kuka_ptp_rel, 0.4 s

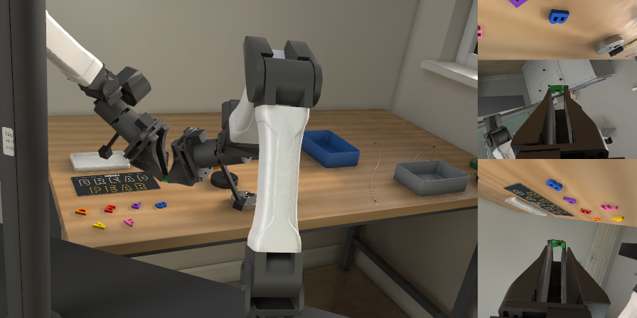R joints 24 23 122 -18 43 -42, 441 -18 104, 20 89 -41, -97 13 -21, 26. L joints 25 28 103 17 42 -67, 445 15 100, 1 -82 -57, 96 -15 24, 17. Camera -518 -340 601, 90 18 -40, 25 -96 13

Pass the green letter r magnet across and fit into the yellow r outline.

R: PTP_REL {A1 0.95, A2 1.03, A3 -0.84, A4 -0.31, A5 0.79, A6 0.17}
L: GRIP(15.3)
